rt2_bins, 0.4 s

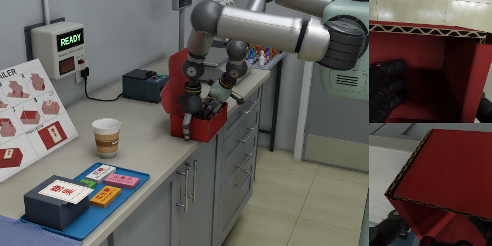R 563 -126 954, 52 -27 -81, -4 94 -34, 42, tips 0 -24 144, 23 50 148, 0 36 148, -23 -22 97. L 553 58 920, 0 -1 -100, -4 100 -1, 60, tips 0 39 145, 23 -38 146, 0 -38 146, -23 -38 146. Base. Camera -88 1514 1598, 39 -84 -37, -90 -43 2

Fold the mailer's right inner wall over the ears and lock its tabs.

0 128 128 128 128 128 128 184 128 128 128 128 117 127 128 125 128 128 128 128 128 129 127 128 128 128 129 128 128 128 128 128 128 128 128 128 128 129 128 128 128 128
